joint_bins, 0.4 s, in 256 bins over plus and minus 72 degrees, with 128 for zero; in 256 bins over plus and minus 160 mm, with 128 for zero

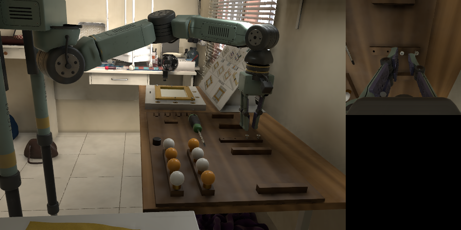R joints -35 108 94 86 72 88 36, 785 -84 68, 0 0 -100, 100 7 0, 20. Torso joints 591. Base. Camera 492 -881 366, 7 94 -33, 100 -6 5

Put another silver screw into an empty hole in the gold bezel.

128 125 131 130 131 125 127 43 128 128 128 128
